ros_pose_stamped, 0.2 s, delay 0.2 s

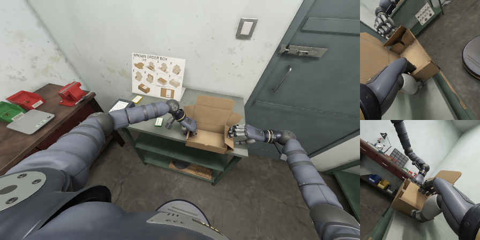R 513 -167 923, -2 69 -73, -2 73 69, 59, tips 15 10 124, 21 83 125, 4 84 125, -12 84 121, -28 86 110. L 516 74 861, 2 4 -100, 4 100 4, 3, tips 17 -39 122, 17 -57 124, 3 -57 123, -12 -56 120, -28 -55 109. Base. Head 15 50. Camera 122 20 1473, 62 17 -77, 26 -97 0
right_pose: {position: {x: 0.5133, y: -0.1667, z: 0.9231}, orientation: {x: 0.012, y: -0.929, z: -0.370, w: 0.004}}
right_gripper: {position: 0.0587}
right_thumb: {thumb_x: 0.0151, thumb_y: 0.0098, thumb_z: 0.1241}
right_index: {index_x: 0.0211, index_y: 0.0833, index_z: 0.1251}
right_middle: {middle_x: 0.0043, middle_y: 0.0837, middle_z: 0.1251}
right_ring: {ring_x: -0.0122, ring_y: 0.0844, ring_z: 0.1214}
right_little: {little_x: -0.0280, little_y: 0.0860, little_z: 0.1096}
left_pose: {position: {x: 0.5164, y: 0.0738, z: 0.8610}, orientation: {x: 0.022, y: 1.000, z: 0.018, w: 0.009}}
left_gripper: {position: 0.0027}
left_thumb: {thumb_x: 0.0173, thumb_y: -0.0390, thumb_z: 0.1220}
left_index: {index_x: 0.0166, index_y: -0.0568, index_z: 0.1243}
left_middle: {middle_x: 0.0032, middle_y: -0.0566, middle_z: 0.1233}
left_ring: {ring_x: -0.0122, ring_y: -0.0562, ring_z: 0.1205}
left_little: {little_x: -0.0284, little_y: -0.0553, little_z: 0.1091}
base: {forward: 0.0000, left: 0.0000, turn_left: 0.000}
head: {pan: 0.262, tilt: 0.873}

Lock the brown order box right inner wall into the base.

right_pose: {position: {x: 0.5139, y: -0.1253, z: 0.9159}, orientation: {x: 0.012, y: -0.938, z: -0.347, w: 0.004}}
right_thumb: {thumb_x: 0.0151, thumb_y: 0.0100, thumb_z: 0.1241}
right_index: {index_x: 0.0211, index_y: 0.0830, index_z: 0.1250}
right_middle: {middle_x: 0.0043, middle_y: 0.0841, middle_z: 0.1251}
right_ring: {ring_x: -0.0123, ring_y: 0.0844, ring_z: 0.1214}
left_pose: {position: {x: 0.5164, y: 0.0742, z: 0.8523}, orientation: {x: 0.020, y: 1.000, z: 0.021, w: 0.007}}
left_gripper: {position: 0.0000}
left_thumb: {thumb_x: 0.0205, thumb_y: -0.0722, thumb_z: 0.1036}
left_index: {index_x: 0.0199, index_y: -0.0368, index_z: 0.1155}
left_middle: {middle_x: 0.0041, middle_y: -0.0486, middle_z: 0.1199}
left_ring: {ring_x: -0.0118, ring_y: -0.0533, ring_z: 0.1194}
left_little: {little_x: -0.0285, little_y: -0.0551, little_z: 0.1091}
